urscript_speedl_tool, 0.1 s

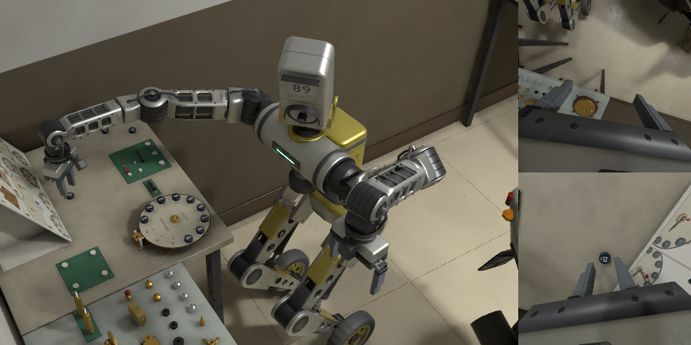R -546 1428 1374, 0 100 0, -31 0 -95, 35. L 206 1135 858, 0 100 0, 62 0 -78, 110. Base. Camera 1469, 1 70 71, 100 -1 0

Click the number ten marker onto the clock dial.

speedl(in_tool([-0.001, -0.002, 0.004, 0.00, 0.00, 0.00]), a=5) # right
rq_move(174) # right
speedl(in_tool([0.000, 0.000, 0.000, 0.00, 0.00, 0.00]), a=5) # left
rq_move(0) # left
set_base([0.000, 0.000, 0.00])
